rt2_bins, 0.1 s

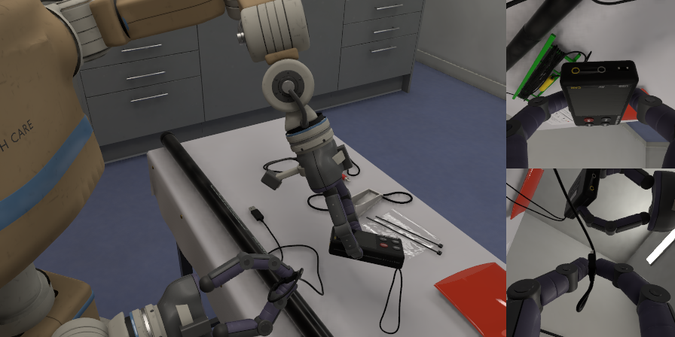R 465 11 179, 73 68 6, -37 33 87, 0, tips 0 -8 145, 0 9 146. L 533 138 153, 48 -18 -86, -12 96 -27, 50, tips 0 41 145, 0 -26 145. Camera 564 -370 598, -28 79 -55, 95 32 -2

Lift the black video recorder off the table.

0 128 128 128 128 128 128 255 128 128 128 128 128 128 127 125 133 124 128 141 182 128 128 128 128 128 128
